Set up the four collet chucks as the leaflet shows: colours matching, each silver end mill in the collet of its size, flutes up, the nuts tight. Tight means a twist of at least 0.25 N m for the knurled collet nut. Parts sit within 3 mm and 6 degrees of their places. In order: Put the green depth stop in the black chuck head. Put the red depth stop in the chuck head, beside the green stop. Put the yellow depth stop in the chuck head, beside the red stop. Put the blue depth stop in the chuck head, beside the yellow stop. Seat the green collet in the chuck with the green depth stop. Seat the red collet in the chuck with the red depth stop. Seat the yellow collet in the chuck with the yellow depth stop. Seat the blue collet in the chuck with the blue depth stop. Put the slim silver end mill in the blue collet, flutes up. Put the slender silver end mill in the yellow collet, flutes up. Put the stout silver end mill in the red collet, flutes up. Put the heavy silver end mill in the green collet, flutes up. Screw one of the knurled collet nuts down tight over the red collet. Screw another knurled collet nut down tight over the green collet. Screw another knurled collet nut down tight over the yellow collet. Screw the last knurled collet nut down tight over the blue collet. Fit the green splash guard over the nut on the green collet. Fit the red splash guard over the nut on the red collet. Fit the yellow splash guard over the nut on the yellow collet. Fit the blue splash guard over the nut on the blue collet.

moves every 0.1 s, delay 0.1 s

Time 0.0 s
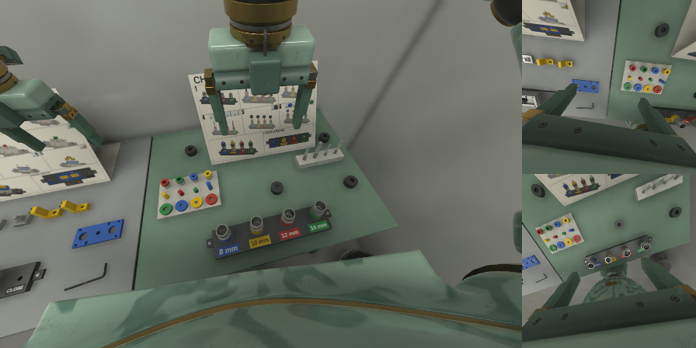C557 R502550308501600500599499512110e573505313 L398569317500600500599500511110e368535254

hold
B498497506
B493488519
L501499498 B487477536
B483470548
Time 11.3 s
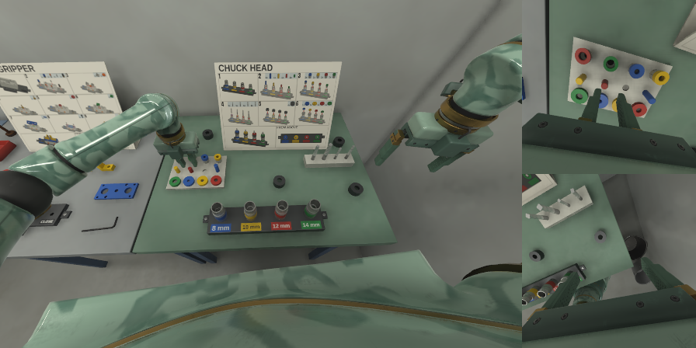C557 R587583311501600500599499484110e637533261 L440620341500600500600500506029e396565283

L499501500
hold
hold
hold
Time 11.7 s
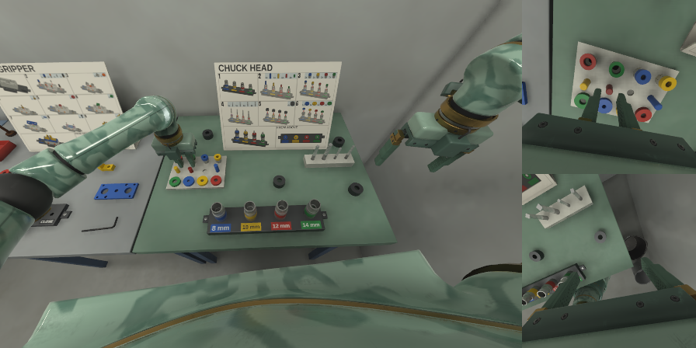C557 R587583311501600499599499484110e637533261 L438622342500600500600500506029e396566282

hold
hold
L501499499
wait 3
L500507500
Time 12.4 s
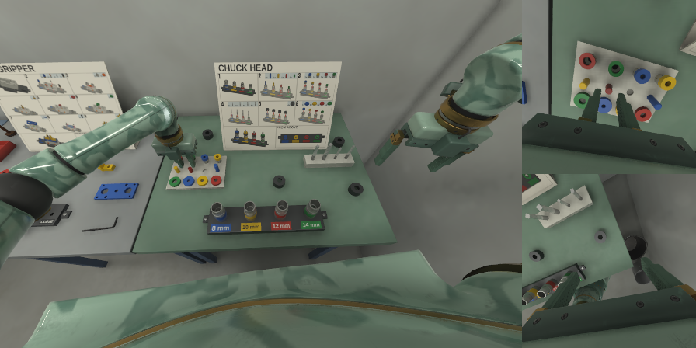C557 R587583311501600499599499484110e637533261 L439622341500600500600500506029e396566282

L499513500
L499513500
L499510500
hold
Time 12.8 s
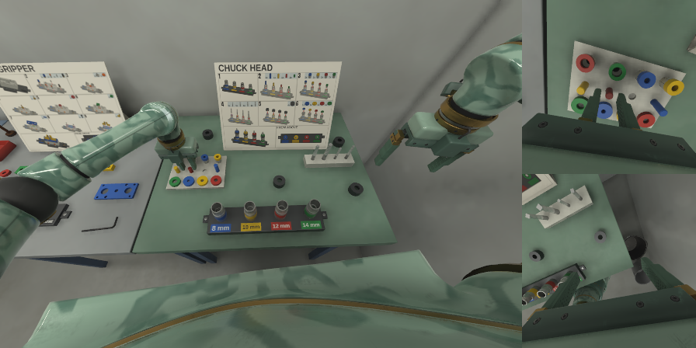C557 R587583311501600499599499484110e637533261 L438626342500600500600500506029e397568282

hold
L500500500
L500500500500500500480
hold
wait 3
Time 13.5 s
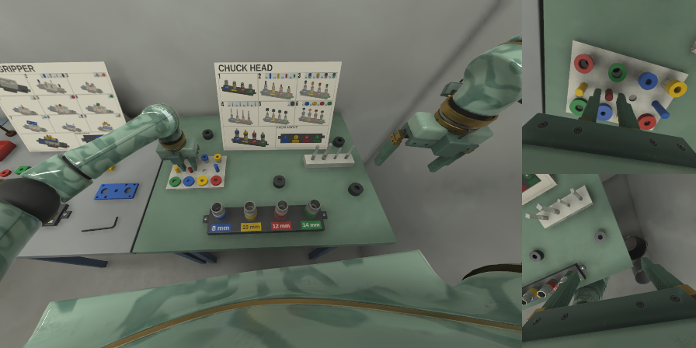C557 R587583311501600499599499484110e637533261 L438627342500600500600500506029e397568282

hold
hold
hold
L501494499500500500495
L502485499499500500504
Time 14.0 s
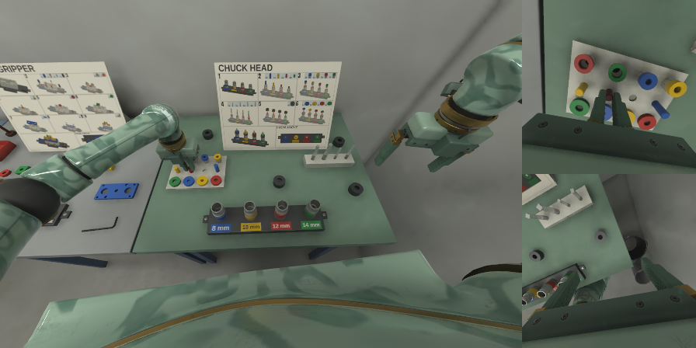C557 R587583311501600499599499484110e637533261 L438627342500600500600500506013e397568282

L509476495
L521471488500500499500
L532472482
L540476478e509492511
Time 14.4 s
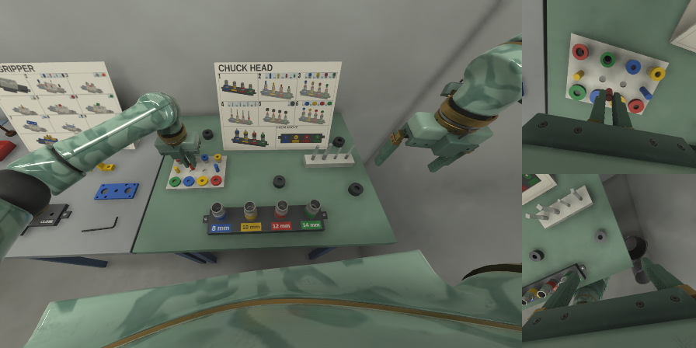C557 R587583311501600499599499484110e637533261 L445617338500600501600500506013e396564283

L544481477
L545484476
L545486475
L547487474
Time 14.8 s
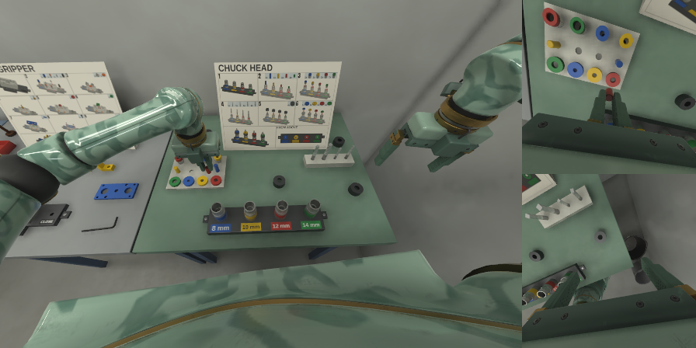C557 R587583311501600499599499484110e637533261 L463609328500600500600500506013e400560288

L548488474
L547490475e530494517
L547491474e533495516
L546491475e535493514
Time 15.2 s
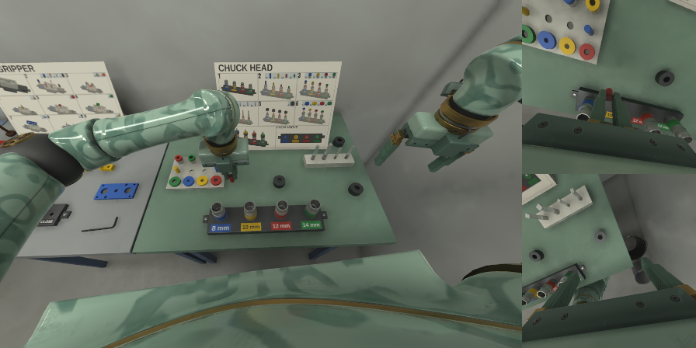C557 R587583311501600499599499484110e637533261 L483604317500600500600500506013e412556296

L547492474e538492513
L546494474e540493511
L545495475e542494509
L543495477e541495506
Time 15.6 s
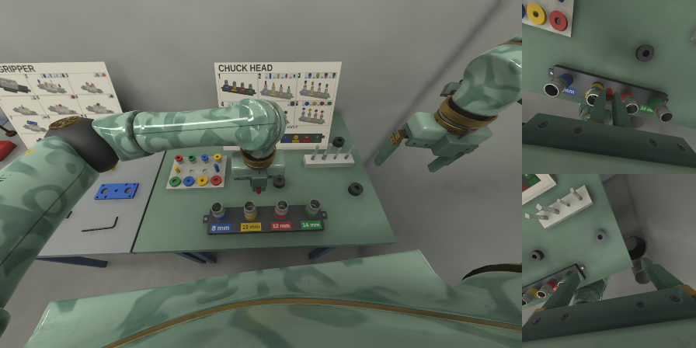C557 R587583311501600499599499484110e637533261 L503602306500600500600500506013e428553302

L535498480e534498502
L524500487
L513501493
L504500497
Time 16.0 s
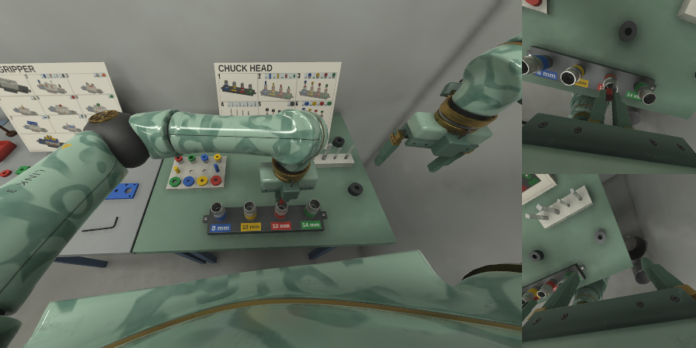C557 R587584311501600499599499484110e637533261 L516601299500600500600500506013e443552303

hold
hold
L500500499
hold
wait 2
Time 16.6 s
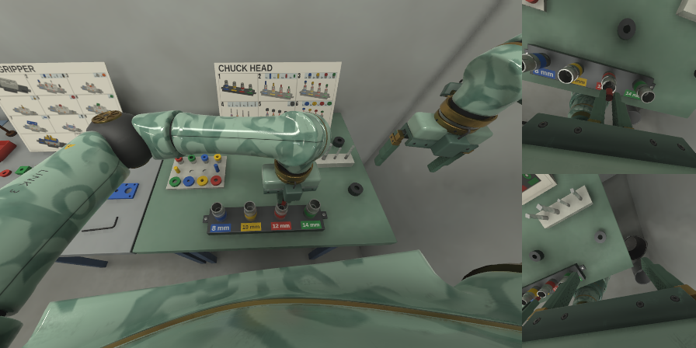C557 R587584311501600499599499484110e637533261 L517601298500600500600500506013e444552303

hold
L499510500
L499520500
L500520500
L500514500
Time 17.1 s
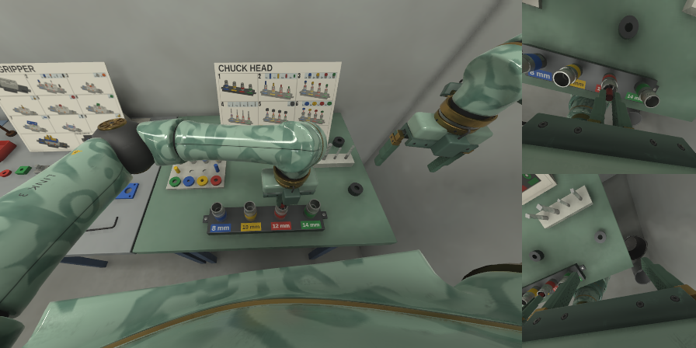C557 R587584311501600499599499484110e637533261 L516607298500600499600500506013e444555302

L500508500
hold
hold
hold
L499499500500500500513
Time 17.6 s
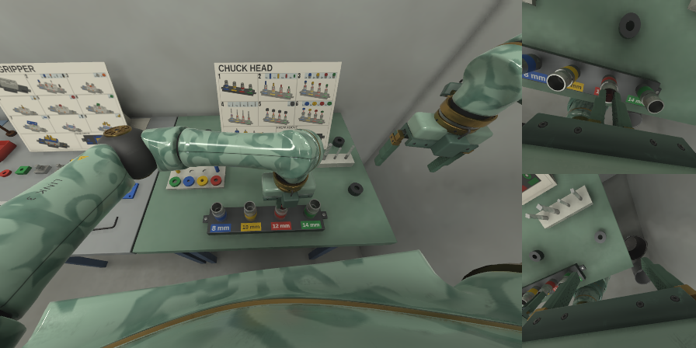C557 R587584311501600499599499484110e637533261 L517610298500600500600500506013e444558301

hold
hold
hold
L496497502e496501500
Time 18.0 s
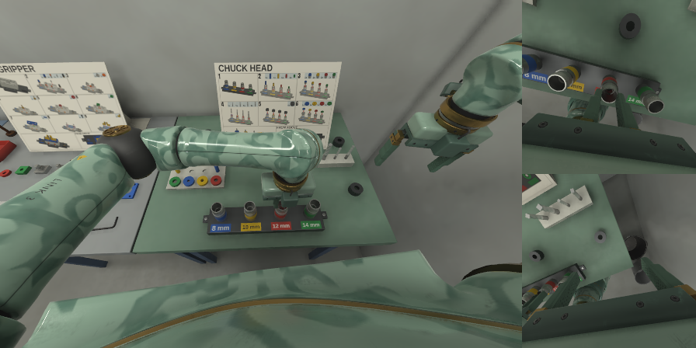C557 R587584311501600499599499484110e637533261 L516609298500600500600500506026e443558301

L488492505501500500500e489497501
L475490511e476495501
L461493517500500500503e463497499
L453498521e456500495
